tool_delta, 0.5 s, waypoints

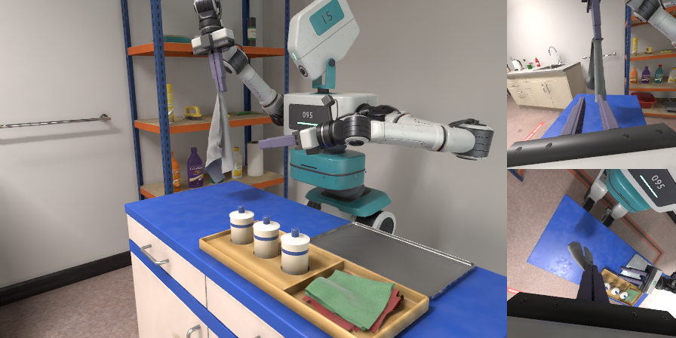R -100 30 1178, 16 97 -16, 88 -22 -43, 2. L 37 178 1026, -82 21 54, 55 0 83, 30. Base. Camera 404, 0 24 97, 100 1 0

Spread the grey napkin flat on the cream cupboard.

R504500500499505471498 L499496503494498501500 B500500500
